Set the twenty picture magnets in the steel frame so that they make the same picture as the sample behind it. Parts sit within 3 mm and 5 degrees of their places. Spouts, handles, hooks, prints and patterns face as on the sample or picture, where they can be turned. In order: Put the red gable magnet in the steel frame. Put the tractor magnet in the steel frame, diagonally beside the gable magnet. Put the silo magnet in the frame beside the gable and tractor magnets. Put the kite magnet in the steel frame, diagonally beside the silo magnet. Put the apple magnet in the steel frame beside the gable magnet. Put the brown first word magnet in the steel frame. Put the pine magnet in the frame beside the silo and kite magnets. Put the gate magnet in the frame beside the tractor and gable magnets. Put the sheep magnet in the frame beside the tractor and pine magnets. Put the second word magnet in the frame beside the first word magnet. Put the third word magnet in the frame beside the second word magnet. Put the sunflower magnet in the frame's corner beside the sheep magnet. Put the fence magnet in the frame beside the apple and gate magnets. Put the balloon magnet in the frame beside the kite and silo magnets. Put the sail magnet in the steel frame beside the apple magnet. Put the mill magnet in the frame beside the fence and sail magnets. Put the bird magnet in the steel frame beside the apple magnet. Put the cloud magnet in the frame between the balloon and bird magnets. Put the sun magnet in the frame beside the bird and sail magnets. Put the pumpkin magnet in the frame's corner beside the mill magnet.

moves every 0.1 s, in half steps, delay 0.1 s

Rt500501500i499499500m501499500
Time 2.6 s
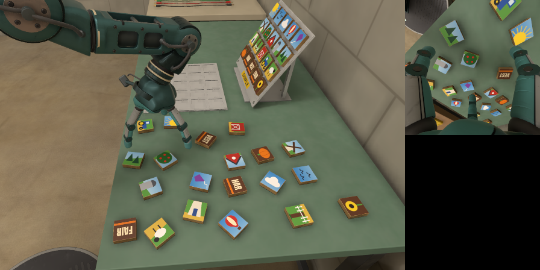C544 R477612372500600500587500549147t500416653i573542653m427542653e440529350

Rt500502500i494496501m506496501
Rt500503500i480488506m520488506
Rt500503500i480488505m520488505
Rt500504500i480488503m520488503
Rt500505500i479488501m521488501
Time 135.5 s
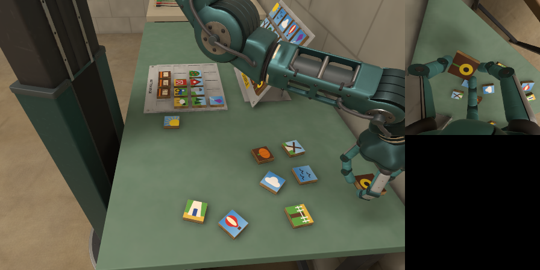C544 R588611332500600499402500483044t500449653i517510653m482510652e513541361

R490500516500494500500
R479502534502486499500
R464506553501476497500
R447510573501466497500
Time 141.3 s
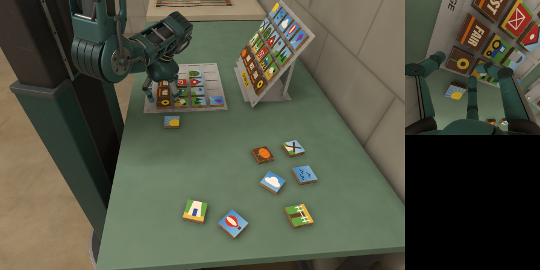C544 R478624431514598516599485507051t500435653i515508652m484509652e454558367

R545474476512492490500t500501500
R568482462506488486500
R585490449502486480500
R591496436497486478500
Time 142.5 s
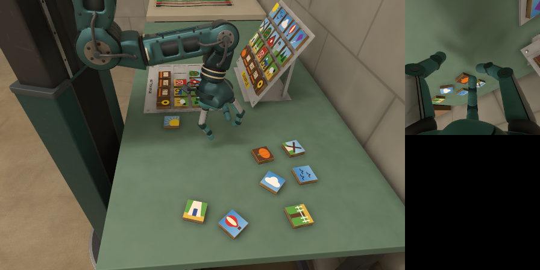C544 R524619388537593507577465554050t500435653i515508652m484509652e450559384

R565504400470454518500
R565504398473450521500
R565506398477444522500
R565506400482438522500
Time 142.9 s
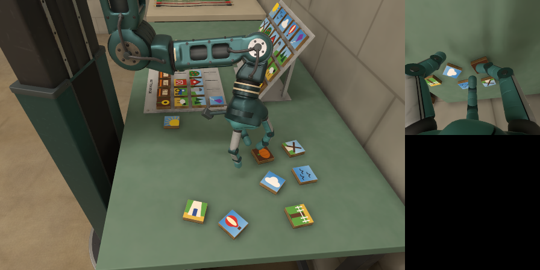C544 R539621363521598498551490586050t500435653i515508652m484509652e470561386

R567506400485434519500
R568512403489432518500
R566516408493432517500
R559518425496440514500
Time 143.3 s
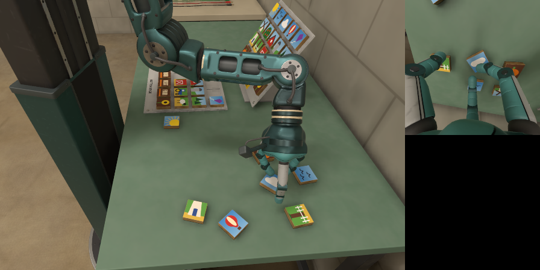C544 R551623344508600498510501600050t500435653i515508652m484509652e483559382

R547518443499452509500
R530516468500470506500
R517510486501484504500
R508504498
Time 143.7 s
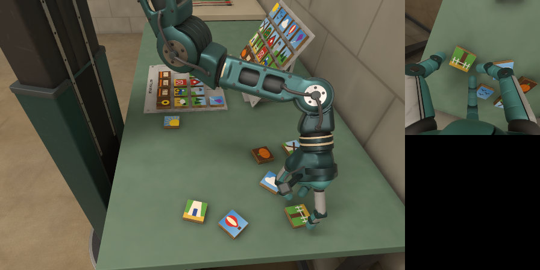C544 R559627334500600500480500598050t500435653i515508652m484509652e494555375

hold
hold
R499516503
R499530503
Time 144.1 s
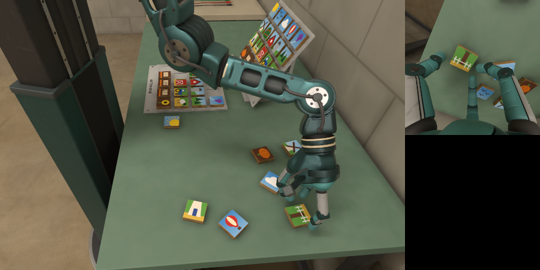C544 R559627334500600500478500598050t500435653i515508652m484509652e496555375

R498530501
R500522500
R500512500
hold
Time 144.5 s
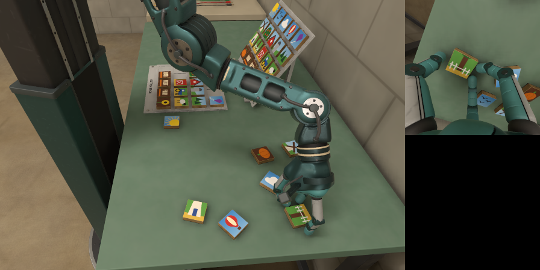C544 R559633334500600500478500598050t500435653i515508652m484509652e497554374

hold
Rt500507501
hold
Rt500507501
Rt500507500
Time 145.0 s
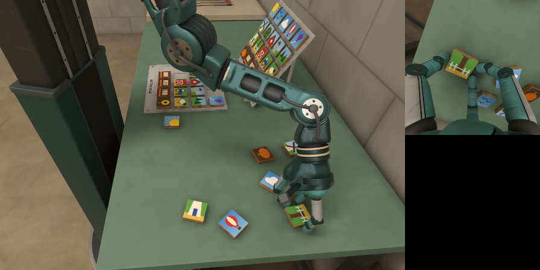C544 R559633334500600500478500598046t500441654i515508652m484509652e497554374

Rt500507500
Rt500507500
Rt500507500
Rt500507500
Rt500508500m501500500
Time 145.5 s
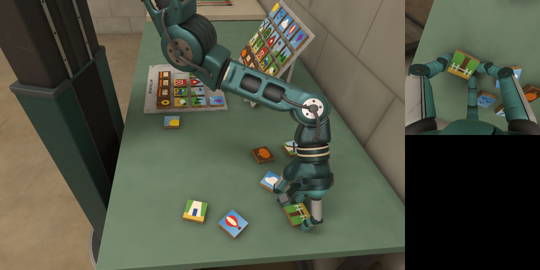C544 R559633334500600500478500598042t500448654i515509652m483510652e497554374

hold
Rt500508499
hold
R500498500
R500492500
R498482501497502497500
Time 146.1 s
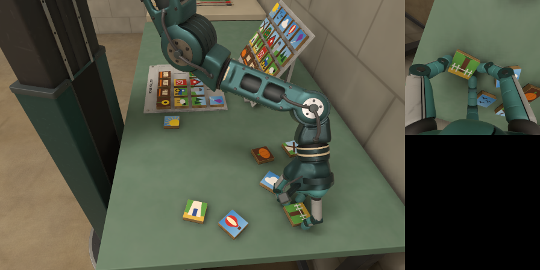C544 R559633334500600500478500598042t500449654i515509652m483510652e497554374

R497474505496504493500
R493468513495508491500
R485468528495524491500
R472474546496540489500
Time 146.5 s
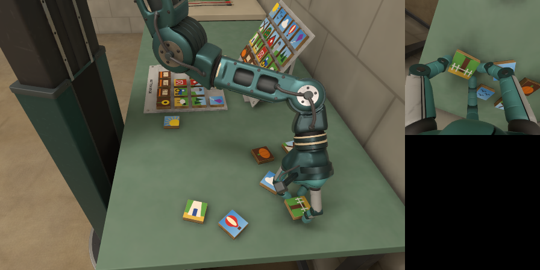C544 R557626337507600496488505599042t500449654i515509652m483510652e490557378

R462484568499558484500
R453492586502572480500
R449494593506578477500
R446496596509578474500
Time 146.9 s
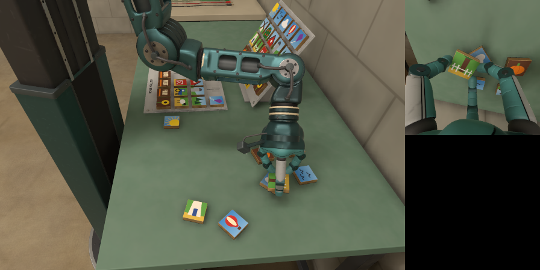C544 R550623351517598491531503595042t500449654i515509652m483510652e482559384

R446496596515574472500
R444494597522570468500
R444494597527566466500
R444494597534562468500
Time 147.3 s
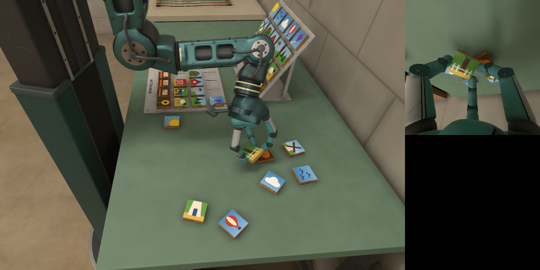C544 R537621375536592488578477558042t500449654i515509652m483510652e464561387

R446496596539556477500
R448498596544550486500
R449500598546546498500
R451502597545544509500
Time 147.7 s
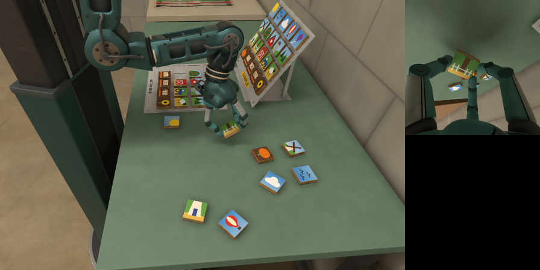C544 R526621393544590497588457519042t500449654i515509652m483510652e453560384

R451504597541542517500
R451506597535540525500
R454506600527540532500
R454506600519542534500
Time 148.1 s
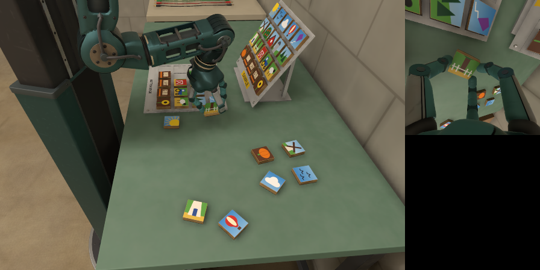C544 R513622417530595508593473476042t500449654i515509652m483510652e453560381

R454508600511546534500
R452508601504550532500
R452506603498554528500
R450506603494558523500
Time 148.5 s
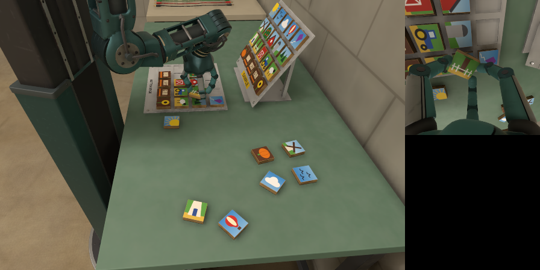C544 R503623436512599504584492446042t500449654i515509652m483510652e459560382

R450506601493564517500
R450506601491568511500
R449508600490568507500
R452508596490568503500
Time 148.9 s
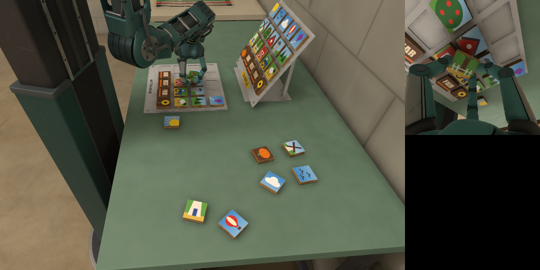C544 R492625457500600492550493414042t500449654i515509652m483510652e467561388

R460508581491558499500
R470508564493546498500
R481506539496530499500
R489504520496514501500
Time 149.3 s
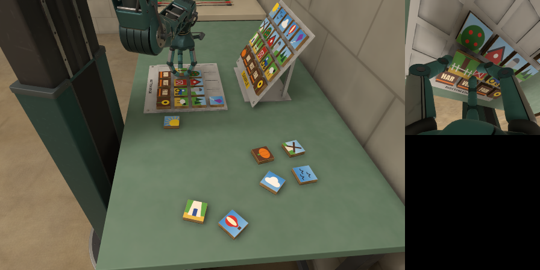C544 R484627472496599485513486402042t500449654i515509652m483510652e470560399

R496502508498504501500
R501500502
hold
hold
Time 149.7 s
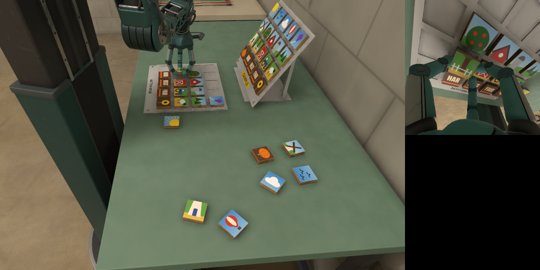C544 R483627474495599484509484402042t500449654i515509652m483510652e470559402

R498506501502504499500
R497514499503506501500
R497514497503504501500
R500508500
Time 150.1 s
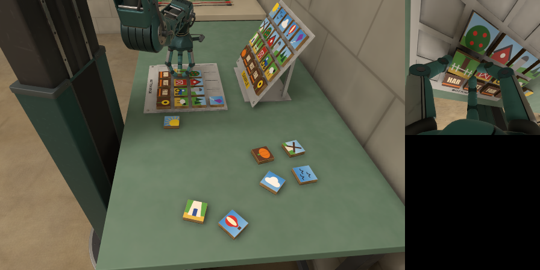C544 R482629473494599485506486401042t500449654i515509652m483510652e470560401

R502506499
hold
hold
Rt500494500
hold
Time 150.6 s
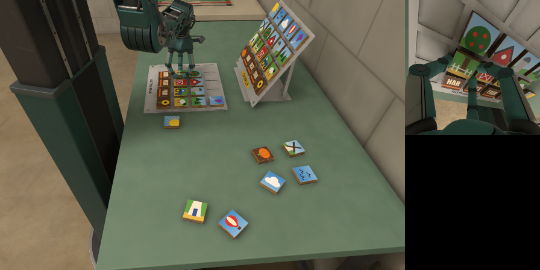C544 R483630473495599486506486401042t500449654i516509652m483510652e470560401

Rt500494500
Rt500494500
Rt500494500
Rt500494499
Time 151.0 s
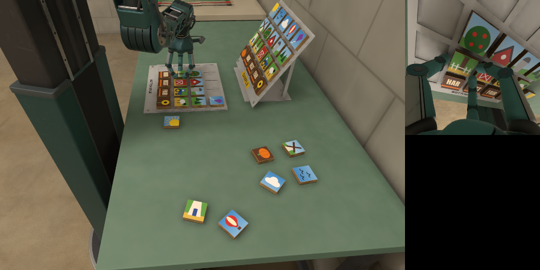C544 R483630473495599486506486401046t500441654i515508652m484509652e470560401

Rt500494499
Rt500494499
Rt500496499
Rt500500499
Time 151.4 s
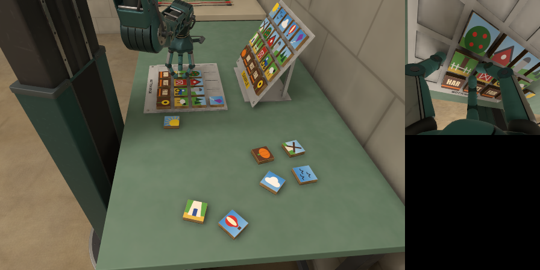C544 R483630473495599486506486401051t500434653i515508652m484509652e470560401

Rt500502500
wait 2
R501496497
R500490494502500499500
R501484491504498499500
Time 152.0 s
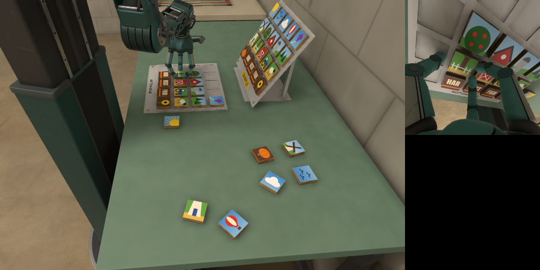C544 R483629473495599486506486401050t500435653i515508652m484509652e470560400

R504480486504492501500
R511480467507476502500
R519484446509462501500
R529490418510448499500
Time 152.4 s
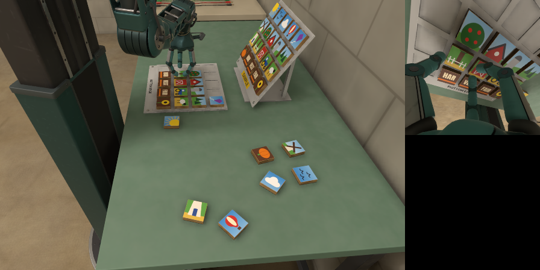C544 R484626469495599489515490402050t500435653i515508652m484509652e469560396

R539496398512436498500
R546498385513432496500
R550496384512436490500
R550496386508442485500
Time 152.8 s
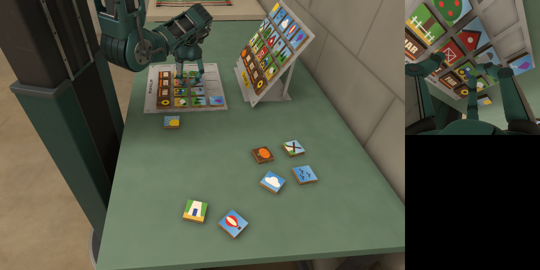C544 R492624448500600498556498417050t500435653i515508652m484509652e463561383

R551496388505450482500
R554496383501456477500
R554496383496462472500
R552496383489468470500
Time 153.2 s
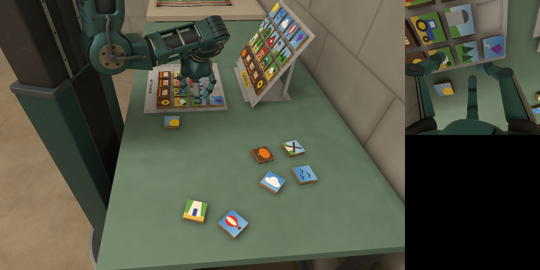C544 R505623421515599508585491448050t500435653i515508652m484509652e450559381

R549496382480472470500
R549496382472472471500
R549496382467472475500
R547498381461468483500
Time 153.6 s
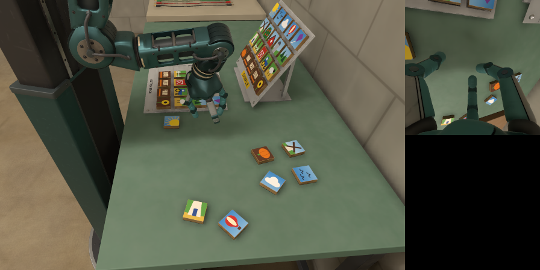C544 R515621398532595502590470467050t500435653i515508652m484509652e446559385

R542498378456466493500
R539500375458462505500
R536502374461456516500
R531506371469450528500
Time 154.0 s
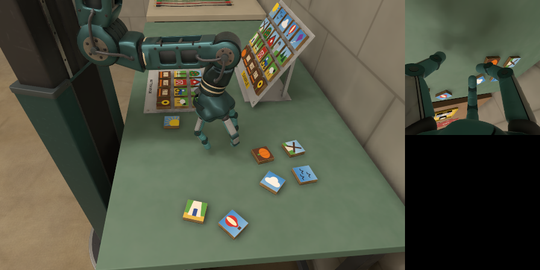C544 R523621372539591487592461501050t500435653i515508652m484509652e452560389

R525508371476446539500
R515510372485442540500
R508512376495442539500
R501512395504450534500
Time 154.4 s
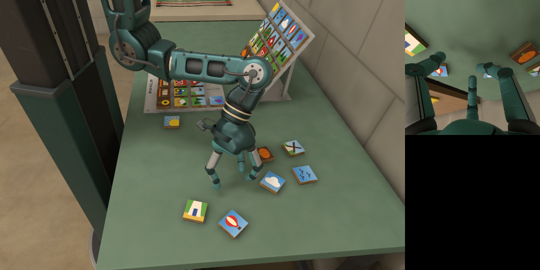C544 R528624342519597488587489549050t500435653i515508652m484509652e474560383

R500512418508460527500
R500510448510474520500
R501506475509486514500
R501504489504494507500
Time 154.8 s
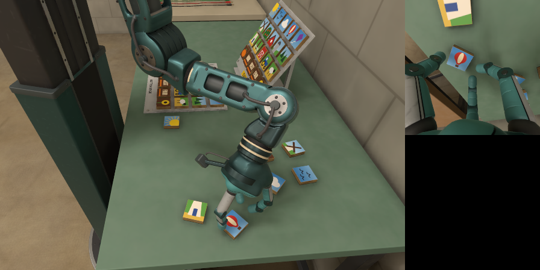C544 R527626327502600499573499569050t500435653i515508652m484509652e484558375

hold
R500500500498500501500
hold
R500502500
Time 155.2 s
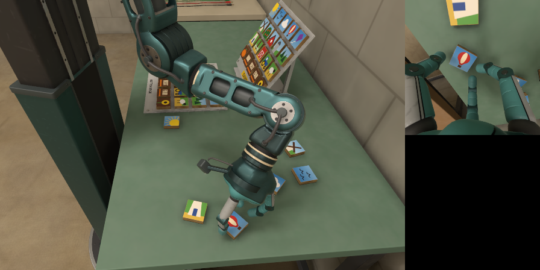C544 R527627326500600500571500570050t500435653i515508652m484509652e485558374

R500514500
R501526502
R501528502
R500522500
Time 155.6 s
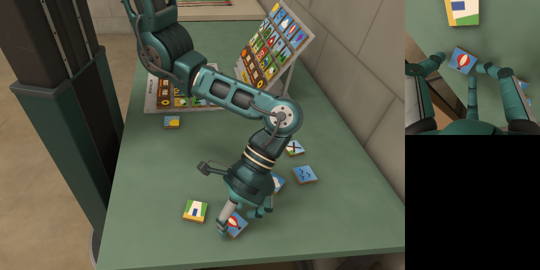C544 R526630327500600500571500570050t500435653i515508652m484509652e485558374

R500510500
hold
R500500500
hold
Rt500507501
hold
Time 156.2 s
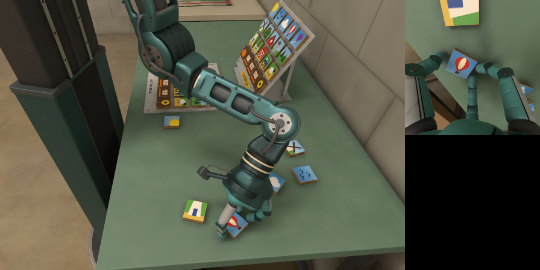C544 R526633327500600500571500570050t500435653i515508652m484509652e486558374

Rt500507501
Rt500507500
Rt500507500
Rt500507500
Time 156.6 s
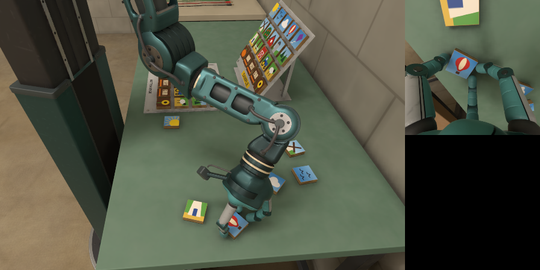C544 R526633327500600500571500570045t500443654i515508652m484509652e486558374

Rt500507500
Rt500507500
hold
hold
R500492500497500497500
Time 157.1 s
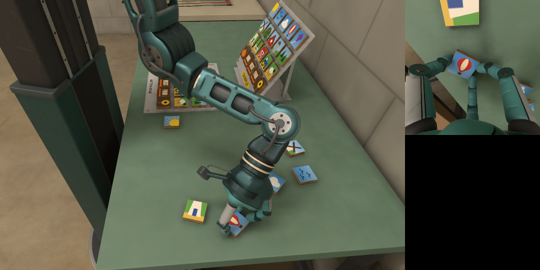C544 R526633327500600500571500570042t500448654i515509652m484509652e486558374

R500480500491502492500
R499470504488504489500
R496464514487508485500
R494466533488520481500
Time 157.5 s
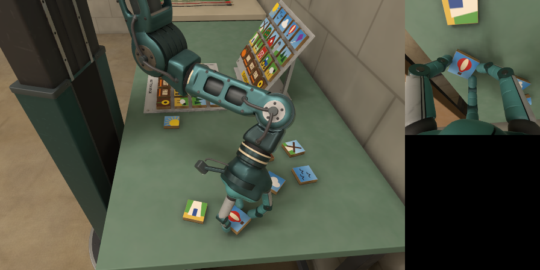C544 R526627328508599492574500568042t500448654i515509652m484509652e479559379

R493472552489534478500
R492482576494550473500
R491490593498560467500
R490494602505562463500
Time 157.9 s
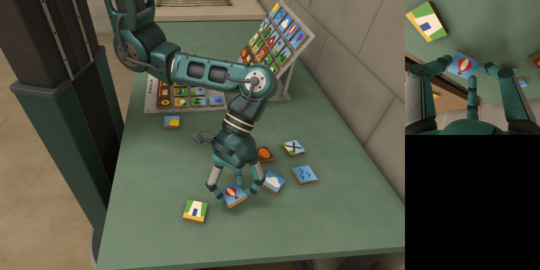C544 R525622340521596481589489544042t500448654i515509652m484509652e470561385

R489494606513560460500
R487496607522554464500
R489498606531550472500
R491500605536548482500
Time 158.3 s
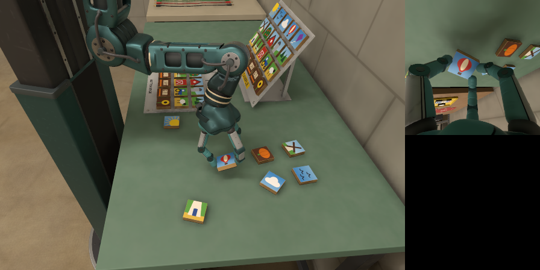C544 R523621363538590478592461500042t500448654i515509652m484509652e455560389

R493502605539544490500
R493504607539540498500
R493504607540540507500
R495506606534540515500
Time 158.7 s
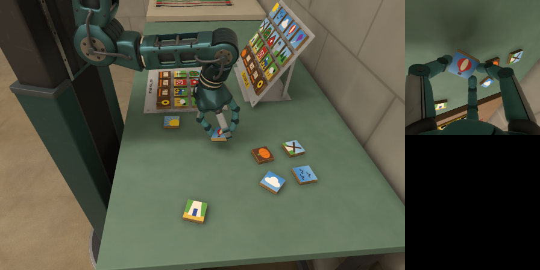C544 R521621389535593491582465455042t500448654i515509652m484509652e449559387

R498508607527542521500
R498508607522544523500
R498506607516546524500
R496508608509552522500
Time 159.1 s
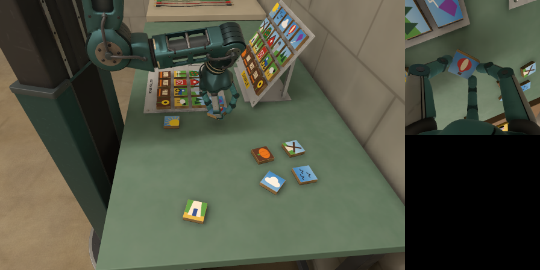C544 R519623410520598496569484429042t500448654i515509652m484509652e454560385

R494508609504556520500
R493508607498558515500
R496508602495558512500
R496510587494552508500
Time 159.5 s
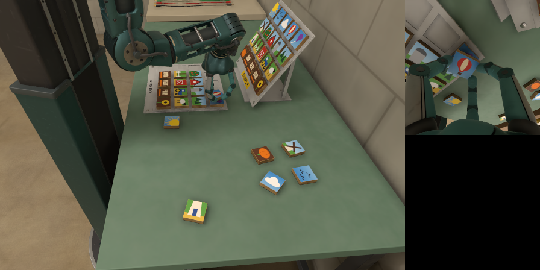C544 R517624433504599491535490407042t500448654i515509652m484509652e464561386

R499510570493542504500
R501508544492526502500
R502504520495514504500
R502502508
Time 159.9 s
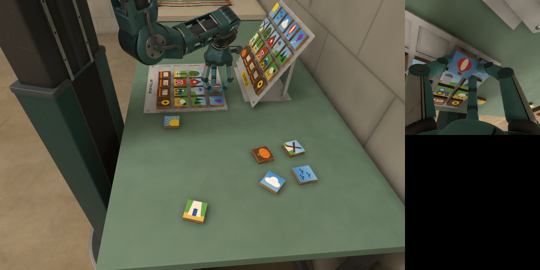C544 R516626445496599484510484402042t500448654i515509652m484509652e471561392

R501500502
hold
hold
R500508500502502499500
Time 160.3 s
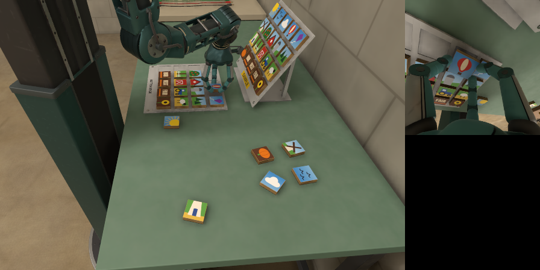C544 R516627445496599484509484402042t500448654i515509652m484509652e472560393

R497516499504502499500
R497516499
R499510498
R502506499
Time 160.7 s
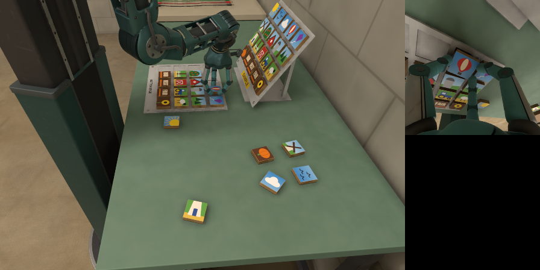C544 R516630445496599485508486401042t500448654i515509652m484509652e471561392

R503504501
hold
Rt500503500
R500502500500502500500
hold
